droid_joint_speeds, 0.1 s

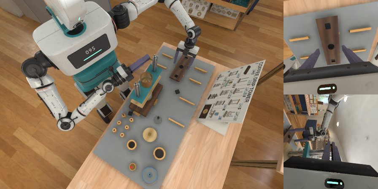R joints 37 17 -76 121 -3 -8 -39, 287 224 336, 12 97 23, 9 -24 97, 7. L joints 95 95 -113 100 -84 68 -68, 341 504 73, 6 -16 -99, 94 35 0, 98. Torso joints 388. Base. Camera 668 -91 970, -34 22 -91, 64 77 -5

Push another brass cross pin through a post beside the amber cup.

[0.07, -0.02, 0.01, -0.05, 0.04, 0.02, 0.03, 1.00, 0.00, 0.01, 0.00, 0.01, -0.01, 0.00, 0.00, 0.23, 0.000, 0.000, 0.000, 0.00]
